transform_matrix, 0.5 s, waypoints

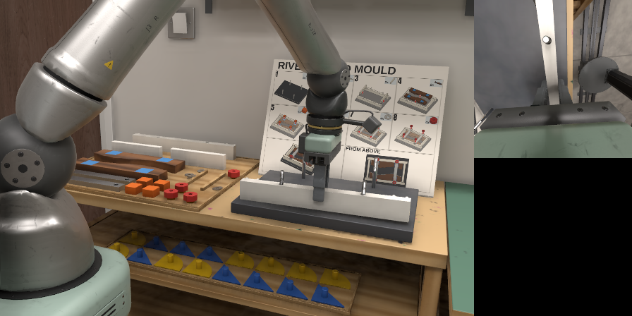R 454 -307 62, 0 0 -100, -100 1 0, 20. Base. Camera -430 -472 375, 90 35 -27, 36 -93 2
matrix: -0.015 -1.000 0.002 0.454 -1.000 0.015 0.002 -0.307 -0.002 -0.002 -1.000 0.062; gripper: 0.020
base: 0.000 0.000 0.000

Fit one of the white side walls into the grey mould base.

matrix: -0.014 -1.000 0.002 0.454 -1.000 0.014 0.000 -0.307 0.000 -0.002 -1.000 0.058; gripper: 0.030
